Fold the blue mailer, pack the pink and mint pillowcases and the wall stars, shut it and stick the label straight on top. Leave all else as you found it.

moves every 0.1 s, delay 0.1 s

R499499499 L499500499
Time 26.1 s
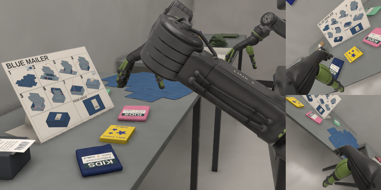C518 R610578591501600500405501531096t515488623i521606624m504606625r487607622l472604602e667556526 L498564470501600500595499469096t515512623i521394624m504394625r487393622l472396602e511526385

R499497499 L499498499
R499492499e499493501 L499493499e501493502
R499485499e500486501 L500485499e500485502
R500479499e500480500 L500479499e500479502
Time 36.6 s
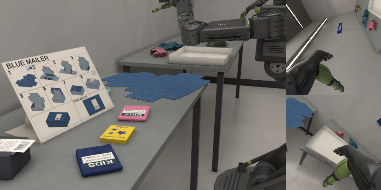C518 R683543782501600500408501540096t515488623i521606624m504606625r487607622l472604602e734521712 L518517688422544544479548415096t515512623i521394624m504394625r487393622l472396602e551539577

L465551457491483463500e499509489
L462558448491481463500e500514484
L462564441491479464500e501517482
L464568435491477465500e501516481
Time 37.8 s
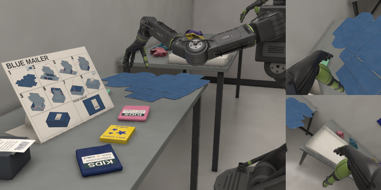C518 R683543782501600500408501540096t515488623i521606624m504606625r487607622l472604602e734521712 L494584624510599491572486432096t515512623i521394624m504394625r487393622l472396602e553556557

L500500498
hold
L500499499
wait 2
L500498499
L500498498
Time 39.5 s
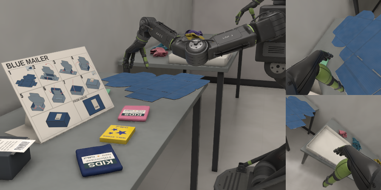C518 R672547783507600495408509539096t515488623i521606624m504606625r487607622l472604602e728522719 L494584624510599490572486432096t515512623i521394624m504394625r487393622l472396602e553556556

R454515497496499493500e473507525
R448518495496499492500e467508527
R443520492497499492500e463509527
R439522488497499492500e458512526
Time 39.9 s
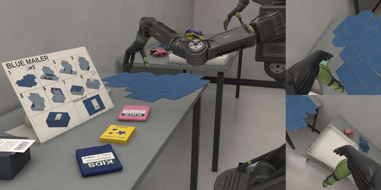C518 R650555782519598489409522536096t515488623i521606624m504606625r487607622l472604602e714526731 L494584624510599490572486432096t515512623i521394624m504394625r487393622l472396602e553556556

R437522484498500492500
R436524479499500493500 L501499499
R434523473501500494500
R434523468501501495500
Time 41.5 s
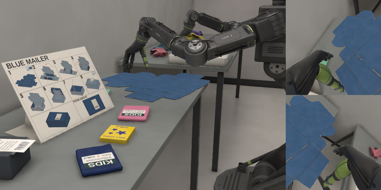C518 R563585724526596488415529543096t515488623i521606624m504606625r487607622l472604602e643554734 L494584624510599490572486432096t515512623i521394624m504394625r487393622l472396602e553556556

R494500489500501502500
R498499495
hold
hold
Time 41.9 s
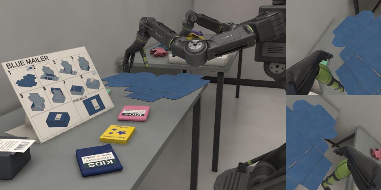C518 R561585721524596487414527544096t515488623i521606624m504606625r487607622l472604602e641555733 L494584624510599490572486432096t515512623i521394624m504394625r487393622l472396602e553555556

hold
hold
hold
R502498499
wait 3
R494517504t500509501i500491501m500491500r500491500l500493504 L495517504t500491501i500509501m500509500r500510500l500507504
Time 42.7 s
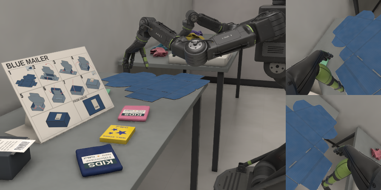C518 R561585721524596487414527544096t515488623i521606624m504606625r487607622l472604602e641555733 L494584624510599490572486432096t515512623i521394624m504394625r487393622l472396602e553555556

R487535508t500512501i500488501m500488500r500488500l500491505 L488535508t500489501i500512501m500512500r500512500l500509505
R485543509500500499500t500513501i500486501m500488500r500488500l501491504 L485544511t500487501i500514501m500512500r500512500l501509504
R486539509t500512500i500489500m500488500r500488500l501490504 L486539510t500488500i500511500m500512500r500512500l501510504
R493524505t500512500i500489500m500488500r500488500l500492503 L493523505t500488500i500511500m500512500r500512500l500508503
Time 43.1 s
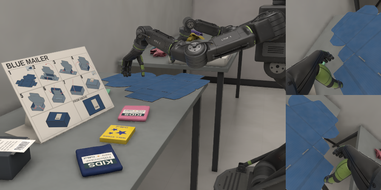C518 R556599724525596487415529544077t515501624i521592626m504594625r488594622l472595607e639561730 L489599628511599490572485432077t515500624i521408626m504406625r488406622l472405607e554560564

Rt500512500i500490500m500488500r500488500l500483502 Lt500488500i500510500m500512500r500512500l500517502
Rt500512500i500489500m500488500r500488500l500487500 L502498499t500488500i500511500m500512500r500512500l500513500
Rt500511500i500489500m500489500r500489500l500491499 Lt500489500i500511500m500511500r500511500l500509499
Rt500503500i500498500m500499500r500495500l500499499 Lt500498500i500502500m500501500r500505500l500501499
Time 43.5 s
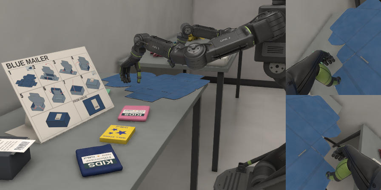C518 R555603725525596488415528544048t515515624i521578626m504578625r488579622l473577609e639562729 L488603629510599490572486432048t515485625i521422626m504422625r488422622l473423609e554561564

Rt501513498i500493499m500497499r500496500l500498500 Lt501488498i500507499m500503499r500503500l500502500
R499499499t500501500i500497500m500499500 Lt500500499i500502500m500501500
Rt501512498i500491499m500494499 L501498500t500489498i500509499m500506499
Rt499497500i500501500m500498500 Lt499502501i500499500m500502500r500501500
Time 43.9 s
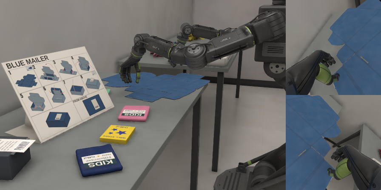C518 R554603725525596487415528544034t515524624i521571625m504575625r488573622l473575609e638562729 L488603629510599490572486432035t516478623i521428625m504426625r488426622l472425609e554561564

Rt499497500 Lt500493499i500503499
Rt499494501 Lt500504501i500496500
hold
R500502500 L500502499
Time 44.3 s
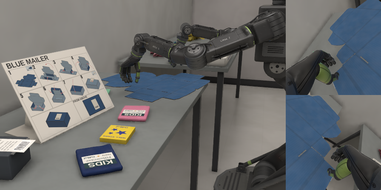C518 R554603725525596488415528544036t515522624i521572625m504573625r488573622l473575609e638562729 L488603629510599490572486432032t515475624i521429625m504427625r488427622l472425609e554560564

R500508500 L500508500
R499512500 L500513500
R499512500 L500513500t500501500
R499512500 L500513499
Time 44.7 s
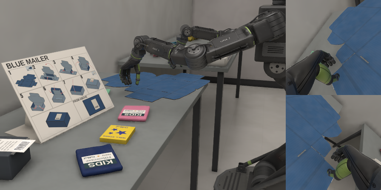C518 R554607726525596487415528544037t515521624i521573625m504573625r488573622l473575609e638563728 L487607629510599490572486432036t515478624i521427625m504427625r488427622l472425609e555562565

R499512500500499500500 L500513499
R499512500 L500513500
R499512500 L500513500
R500509500 L501510500
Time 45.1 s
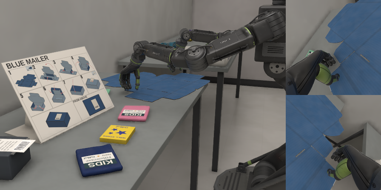C518 R553613726525596488414528543037t515521624i521573625m504573625r488573622l473575609e638565727 L487613629510599490572486433036t515479624i521427625m504427625r488427622l472425609e556564567

L501504499
hold
hold
hold
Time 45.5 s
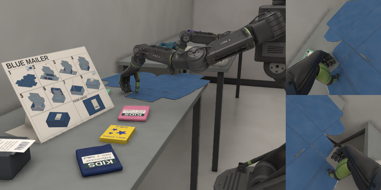C518 R553615726525596488414528543037t515521624i521573625m504573625r488573622l473575609e638566727 L487615629510599490572486432036t515479624i521427625m504427625r488427622l472425609e556565567

hold
hold
hold
L501498499
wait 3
L501501499
L501503499
hold
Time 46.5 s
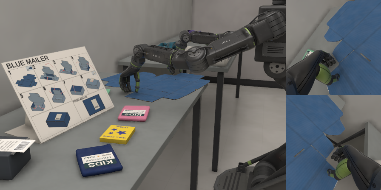C518 R553615726525596488414528543037t515521624i521573625m504573625r488573622l473575609e638566727 L487616629510599490572486432036t515479624i521427625m504427625r488427622l472425609e556565567

hold
hold
L501501499
L501502499
L502502499
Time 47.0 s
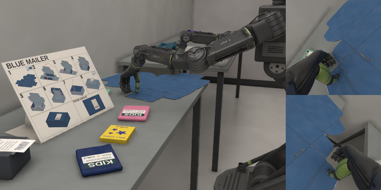C518 R553615726525596488414528543037t515521624i521573625m504573625r488573622l473575609e638566727 L487616629510599491572486432036t515479624i521428625m504427625r488427622l472425609e556565567

L502502499i500500501
hold
R500499499
L502502498500500499500
R503500498 L504501497i501498500
R506501496 L507500495
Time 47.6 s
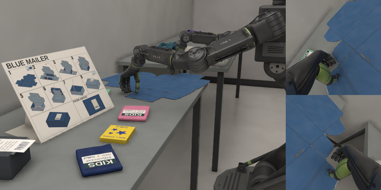C518 R553615726525596488414528543037t515521624i521573625m504573625r488573622l473575609e638566727 L487616629510599491573487432036t515479624i521428626m504427625r488427622l472425609e556565566

R508500495 L509500494
R507498494 L510500493
R506498495500498500500 L514500490500498500500
R504499496500496500500 L518500488500496500500
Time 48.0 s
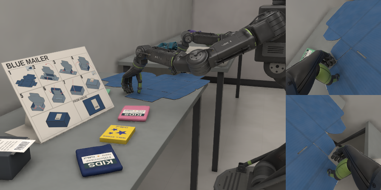C518 R556615724525596488414528542037t515521624i521573625m504573625r488573622l473575609e641567728 L491616626510599491573487433037t515479624i522426625m504427625r488427622l472425609e558568560

R503499496500496500500 L520501486499495500500i499501500
R503499496500496500500 L520501486499496499500i499502500e505504478
R503499496500495500500 L520501486500496499500
R503499495500495500500 L520501486500495499500i500503500
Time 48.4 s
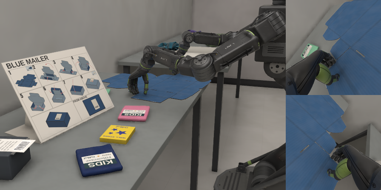C518 R557615723526596490411528536037t515521624i521573625m504573625r488573622l473575609e642567728 L499616621510599492578487438037t515479624i521426625m504427625r488427622l472425609e561571550

R503499495500496500500 L521501486499495499500
R503499495500496500500 L521501486499496499500
R503499495500495500500 L520501487500496499500i500502500
R503499495500495500500 L520501487500495499500
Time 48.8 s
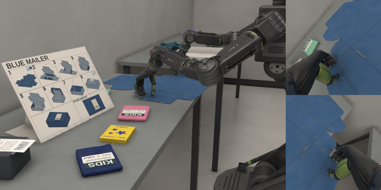C518 R558615721527596491409528530037t515521624i521573625m504573625r488573622l473575609e643567729 L507616615511599493582487444036t515479624i521428625m504427625r488427622l472425609e564573541

R503499496500495500500 L521501487499495500500
R503497496500496500500 L519499488499496500500
R502488497e500493504 L512490492
R500478499 L503479497500499499500
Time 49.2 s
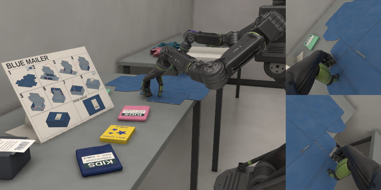C518 R559614719527596493407528525037t515521624i521573625m504573625r488573622l473575609e643566729 L514615611511599493585487449036t515479624i521429626m504427625r488427622l472425609e567574535

R499473501 L499473501i500499500
R499475501 L498474501
R499484500 L500484500
R500493499
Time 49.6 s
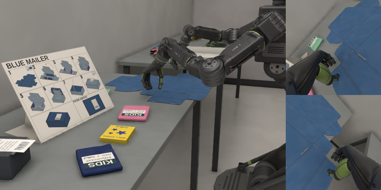C518 R558604720527596493407528525037t515521624i521573625m504573625r488573622l473575609e642562731 L514605611512599493585486449036t515479624i521428626m504427625r488427622l472425609e565571536

hold
L500499500
B499500500
B491497502
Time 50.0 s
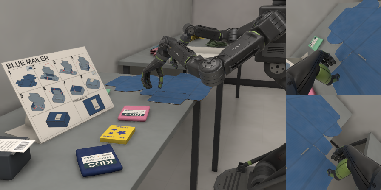C518 R558604720527596493407528525037t515521624i521573625m504573625r488573622l473575609e642562731 L514605611512599493585486449036t515479624i521428626m504427625r488427622l472425609e565571536

B477492504
B466488507
B464488507
B473491505
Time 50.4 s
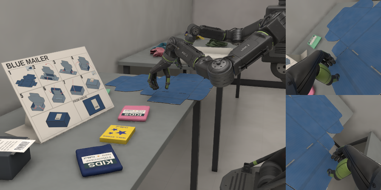C518 R570603716527596493407528524037t515521624i521573625m504573625r488573622l473575609e653562730 L527605607512599493586486450036t515479624i521428626m504427625r488427622l472425609e579570533

B488496502
hold
hold
R497500499500499500500
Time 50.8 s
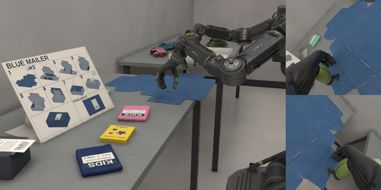C518 R571605716528596493407529523037t515521624i521573625m504573625r488573622l473575609e655562729 L529606607513599493586486451036t515479624i521428626m504427625r488427622l472425609e582571533

hold
R506496499500500501500
hold
hold
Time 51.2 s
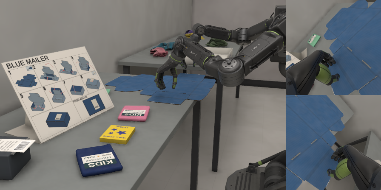C518 R572604716527596493407528523037t515521624i521573625m504573625r488573622l473575609e655562729 L530605607512599493586486451036t515479624i521428626m504427625r488427622l472425609e582571533

hold
hold
R479497505 L483496504t500508500i500492500m500493500r500492500l500493500
R461494507501501502500 L467493507500501501500t500510500i500489500m500490500r500490500l500490500
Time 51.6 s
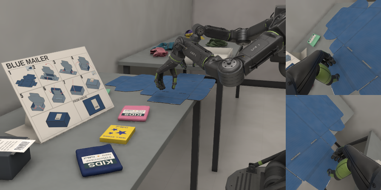C518 R568604717527596493407528523037t515521624i521573625m504573625r488573622l473575609e652562728 L527605607512599493586486451039t515480624i521426626m504426625r488426622l472424609e581570535

R469491491503503507500 L468493507503504502500t500509500r500491500
R490489472505505513500 L480495503506507504500
R510487459505506517500 L499495498508510505500
R521487454505506518500 L513496495508511506500
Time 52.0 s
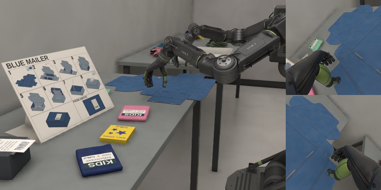C518 R561600708511599498405511530037t515521624i521573625m504573625r488573622l473575609e650564726 L517603610508600500581493442056t515489624i521417626m504417625r488417622l472415609e580569536

R524488451506506518500 L519498493508512506500
R523492451505505517500 L519500493509512505500
R523497450504504515500 L519501494509512505500
R523501450505502512500e498519486 L520500494509512505500
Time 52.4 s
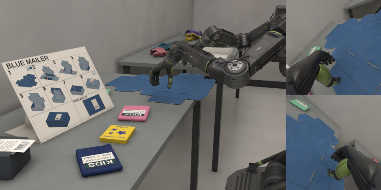C518 R570597687485599506408484537037t515521624i521573625m504573625r488573622l473575609e656572724 L525603607500599512569509428057t515489624i521417626m504417625r488417622l472415609e587571525

R524504449505501511500e494520482 L521499494509512505500
R524507451504500511500 L521500494509512505500
R526510454505500513500 L521500494509512505500
R527511460506500515500 L520500494508512505500
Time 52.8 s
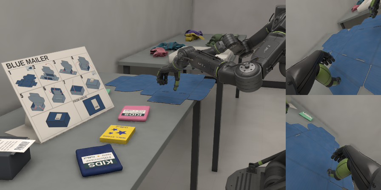C518 R579599666468594513413465535037t515521624i521573625m504573625r488573622l473575609e654582715 L533603605496596526554524419057t515489624i521417626m504417625r488417622l472415609e595571514

R528513470507500516500e510522484 L520500494508512505500
R527515481507500517500e516517490 L520499494509512505500
R527515487507500518500e520516493 L520500495509512505500
R526514489507500518500e520514493 L519500495508512505500
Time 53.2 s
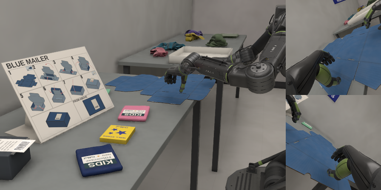C518 R590605655445581522425441530037t515521624i521573625m504573625r488573622l473575609e661591709 L542603602494592539537539415057t515489624i521417626m504417625r488417622l472415609e602570507

R524513491507500518500e518512493 L519500495508512505500
R522512492507500518500e523513492 L519500495509512505500
R519515494507499518500e526513492 L519501495509512505500
R515519496507497518500 L519500495508512505500
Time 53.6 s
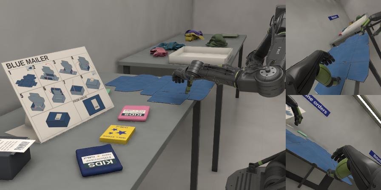C518 R599611651426560529444420522037t515521624i521573625m504573625r488573622l473575609e671597705 L550603600495585552519552417057t515489624i521417626m504417625r488417622l472415609e609573504

R509523499506494517500 L519500495508512505500
R504524501505493516500 L517500495508511505500
R501515501503496510500 L511500497505507503500
hold
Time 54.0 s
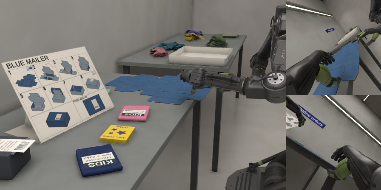C518 R601619651413540527461409512037t515521624i521573625m504573625r488573622l473575609e674598705 L557603598498579562503562421057t515489624i521417626m504417625r488417622l472415609e614578505

hold
hold
hold
R501500502
R501500503 L500500502
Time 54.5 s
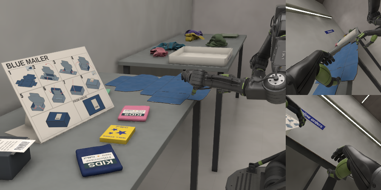C518 R601619651413541527461409512037t515521624i521573625m504573625r488573622l473575609e674598705 L557603598498579562503562421057t515489624i521417626m504417625r488417622l472415609e614578505

hold
hold
R500499501
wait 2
Re511504498
